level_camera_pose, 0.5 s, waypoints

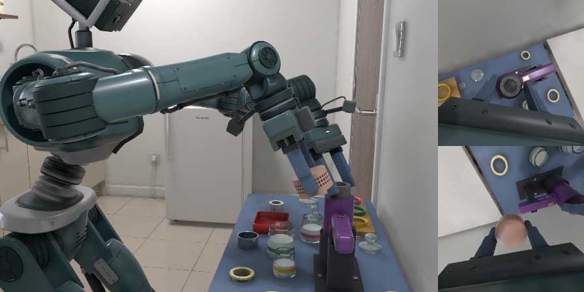R 151 207 744, 44 89 -13, 27 1 96, 56. L 241 261 902, 39 85 -35, -68 0 -73, 56. Base. Camera 435, 0 20 98, 100 0 0
R538552436544589487527501596056 L560565476539585465432500427056 B500500500

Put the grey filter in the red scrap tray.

R538552436544589487527501596047 L560566476539585465432501426056
